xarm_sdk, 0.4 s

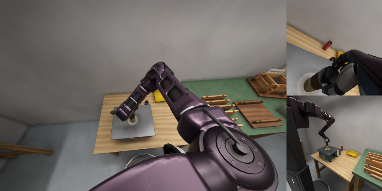R 441 -86 308, 0 1 -100, 75 -66 -1, 50, tips 13 8 105, 18 70 105, 4 70 105, -10 71 102, -23 73 91. Base. Head -25 53. Camera 119 -32 932, 54 -25 -80, -42 -91 0
arm.set_servo_cartesian([440.9, -86.3, 308.5, -179.6, -0.2, 48.9])
arm.set_gripper_position(525)
arm.move_thumb(12.5, 7.9, 104.7)
arm.move_index(17.6, 70.4, 105.2)
arm.move_middle(3.8, 70.2, 105.5)
arm.move_ring(-10.5, 70.7, 101.9)
arm.move_little(-22.9, 72.9, 91.4)
base.move(0.0, 0.0, 0.0)
head.move(-24.9, 53.2)

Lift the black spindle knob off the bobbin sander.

arm.set_servo_cartesian([441.7, -85.9, 310.2, -179.8, 0.0, 27.4])
arm.set_gripper_position(528)
arm.move_thumb(13.0, 7.3, 104.7)
arm.move_index(17.6, 70.2, 105.2)
arm.move_ring(-10.5, 70.8, 101.9)
base.move(0.0, 0.2, 0.0)
